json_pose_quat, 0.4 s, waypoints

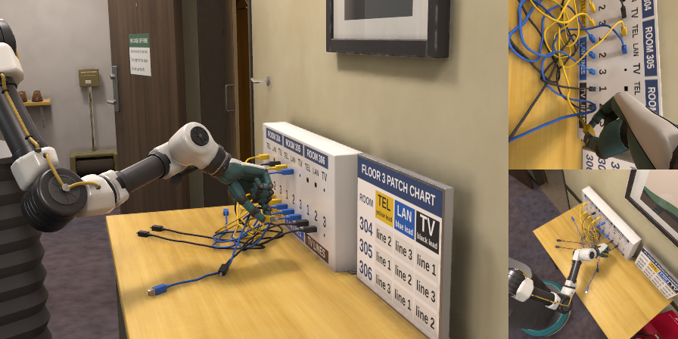R 461 -480 113, 11 -61 -78, 98 18 -1, 3, tips 15 34 124, 16 59 125, 6 45 63, -10 43 56, -22 42 51. Base. Camera -567 -1503 496, 69 70 -19, 71 -70 -2
{"arm": {"position": [0.461, -0.480, 0.113], "rotation": [0.251, 0.604, 0.726, -0.212], "gripper": 0.003, "thumb": [0.015, 0.034, 0.124], "index": [0.016, 0.059, 0.125], "middle": [0.006, 0.045, 0.063], "ring": [-0.010, 0.043, 0.056], "little": [-0.022, 0.042, 0.051]}, "base": [0.000, 0.000, 0.000]}

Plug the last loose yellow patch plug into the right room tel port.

{"arm": {"position": [0.494, -0.455, 0.149], "rotation": [0.294, 0.410, 0.851, -0.146], "gripper": 0.000, "thumb": [0.017, 0.047, 0.120], "index": [0.018, 0.047, 0.121], "little": [-0.021, 0.042, 0.051]}}
